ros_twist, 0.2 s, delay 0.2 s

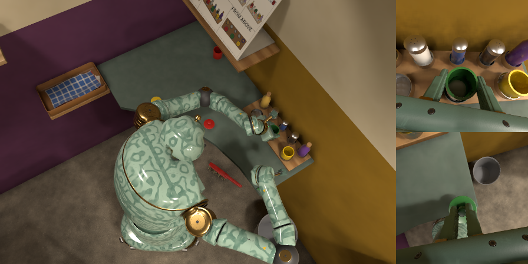R 450 -207 61, 24 0 -97, 2 -100 0, 15. L 635 -17 68, 70 -11 -71, -16 -99 -1, 51. Base. Camera -15 -384 1451, 22 34 -91, 88 -47 3

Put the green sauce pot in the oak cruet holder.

right_twist: {linear: {x: 0.000, y: 0.000, z: 0.000}, angular: {x: 0.00, y: 0.00, z: 0.00}}
right_gripper: {position: 0.000}
left_twist: {linear: {x: 0.001, y: 0.001, z: -0.016}, angular: {x: 0.00, y: 0.00, z: 0.00}}
left_gripper: {position: 0.045}
cmd_vel: {linear: {x: 0.000, y: 0.000}, angular: {z: 0.00}}
